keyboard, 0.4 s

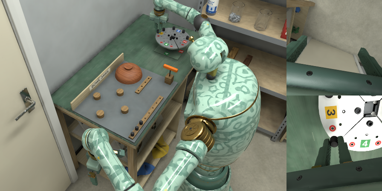R 118 1027 1523, 1 100 -1, 92 -1 -38, 17. L -146 1010 528, 1 100 0, -32 0 -95, 110. Base. Camera 1178, 2 74 68, 100 -2 0

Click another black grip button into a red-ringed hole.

R> f1 w4 x16
